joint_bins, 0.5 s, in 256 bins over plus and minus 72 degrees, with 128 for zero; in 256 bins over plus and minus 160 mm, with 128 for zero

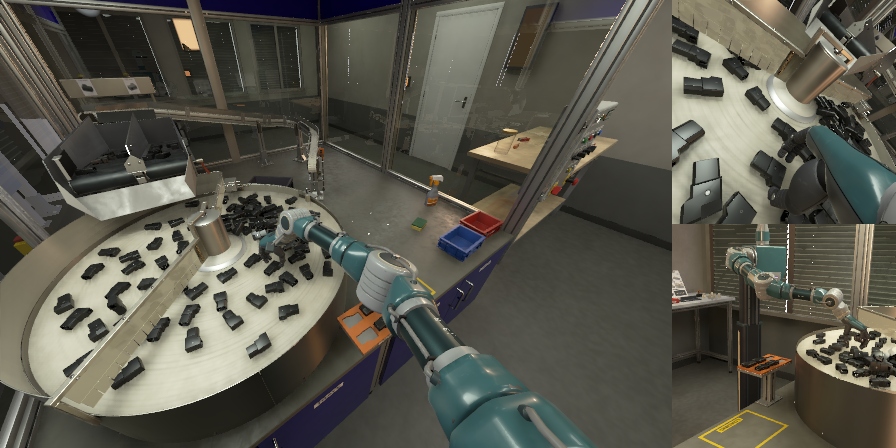R joints 70 7 -69 39 78 -52 -26, 726 47 967, 0 0 -100, 64 77 0, 42, tips 15 18 125, 23 75 126, 6 76 125, -10 40 66, -22 39 60. Torso joints 801. Base. Camera 140 -24 1537, 78 -20 -60, -25 -97 0

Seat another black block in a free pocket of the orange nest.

127 127 127 126 129 130 126 107 128 127 128 128 128 128 128 127 128 128 128 129 128 128 128 128 128 128 128
